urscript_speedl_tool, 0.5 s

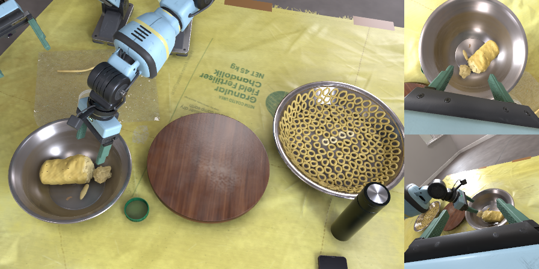R -342 795 687, 57 36 -74, -82 27 -50, 110. L -196 974 568, -28 93 -23, -63 1 77, 80. Camera 1124, 7 84 53, 100 -8 0

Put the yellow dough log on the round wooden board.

speedl(in_tool([0.000, 0.000, 0.000, 0.00, 0.00, 0.00]), a=5) # right
rq_move(0) # right
speedl(in_tool([-0.035, 0.006, 0.040, 0.00, 0.00, 0.00]), a=5) # left
rq_move(70) # left
